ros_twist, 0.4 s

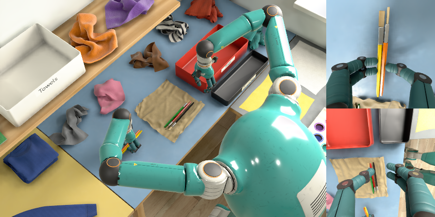R 428 -180 136, -2 0 -100, -100 0 2, 27, tips 0 -22 146, 12 21 147, -12 21 147. L 531 213 20, 1 -1 -100, 100 9 1, 14, tips 0 18 129, 12 -13 131, -12 -13 131. Base. Camera -223 768 1614, 39 -41 -82, -76 -65 -4

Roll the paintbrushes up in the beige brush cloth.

right_twist: {linear: {x: 0.000, y: 0.000, z: 0.000}, angular: {x: 0.00, y: 0.00, z: 0.00}}
right_gripper: {position: 0.027}
right_thumb: {thumb_x: 0.000, thumb_y: 0.000, thumb_z: 0.000}
right_index: {index_x: 0.000, index_y: 0.000, index_z: 0.000}
right_middle: {middle_x: 0.000, middle_y: 0.000, middle_z: 0.000}
left_twist: {linear: {x: -0.001, y: -0.030, z: 0.024}, angular: {x: 0.00, y: 0.00, z: 0.00}}
left_gripper: {position: 0.000}
left_thumb: {thumb_x: 0.000, thumb_y: 0.000, thumb_z: 0.000}
left_index: {index_x: 0.000, index_y: 0.000, index_z: 0.000}
left_middle: {middle_x: 0.000, middle_y: 0.000, middle_z: 0.000}
cmd_vel: {linear: {x: 0.000, y: 0.000}, angular: {z: 0.000}}
